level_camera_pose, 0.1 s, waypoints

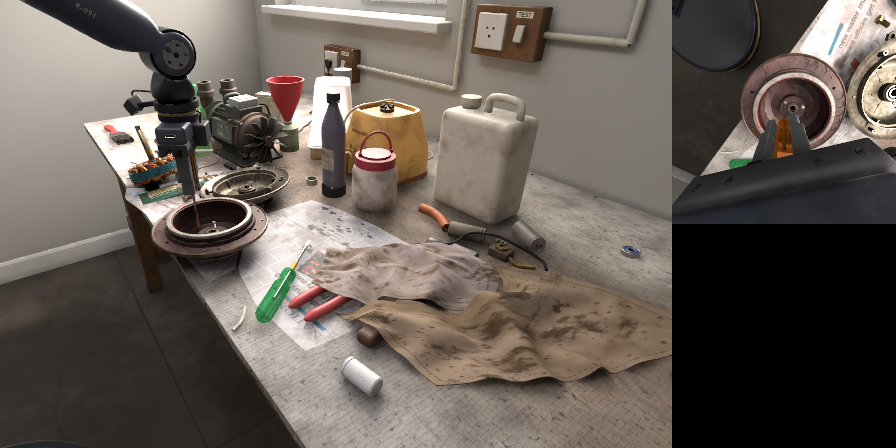R -261 322 711, 0 100 0, -1 0 100, 19. Base. Camera 461, 0 49 87, 100 0 0
R435581428500600500499500600019 B500500500

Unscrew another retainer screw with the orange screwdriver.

R435581428500600500561500579000
